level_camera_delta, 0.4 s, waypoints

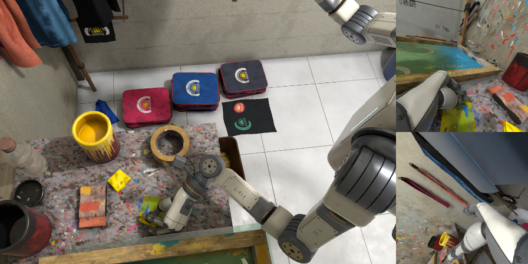R 77 610 668, -58 9 -81, -80 12 58, 96, tips 15 -12 123, 21 106 124, 4 106 125, -13 107 122, -28 104 102. L -86 877 136, -78 62 -6, 2 12 99, 0, tips 10 -50 122, 22 -40 122, 5 -58 129, -10 -43 55, -22 -42 50. Camera 1658, 5 91 40, 100 -5 0

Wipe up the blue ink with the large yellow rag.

R500500500 L500503507500500499500t509470482i496510494m499528483r500500500l500499500
